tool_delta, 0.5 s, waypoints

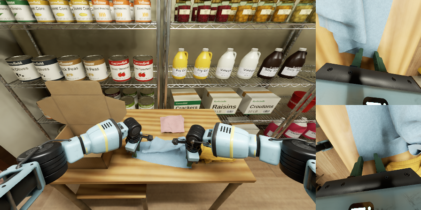R 164 625 353, 0 100 0, 6 0 100, 32. L -123 628 406, 0 100 0, -28 0 -96, 31. Base. Head 0 36. Camera 1450, 0 59 81, 100 0 0

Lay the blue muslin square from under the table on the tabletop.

R499500509 L500500509 B500500500
